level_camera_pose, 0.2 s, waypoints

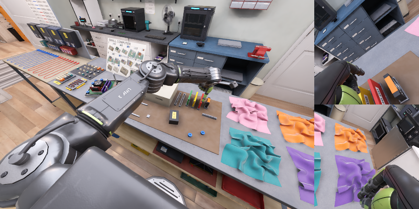R 565 352 -12, 0 100 0, 89 0 46, 0, tips 14 43 123, 24 50 125, 6 51 126, -10 41 60, -21 40 55. L 304 462 503, -1 100 1, -42 1 -91, 72, tips 15 12 123, 15 -105 124, 6 -44 74, -10 -40 66, -21 -39 60. Base. Head 28 48. Camera 571, 0 74 67, 100 0 0
R641588247500600500589500546000t500500500i500500500m500500500r500500500l500500500 L576616376499600501458501409072t500500500i500500500m500500500r500500500l500500500 B500500500 E500500

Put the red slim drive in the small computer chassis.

Rt502503499i500499500m500498499l500500499 L576618376500600501458501409072t500499501l499500500
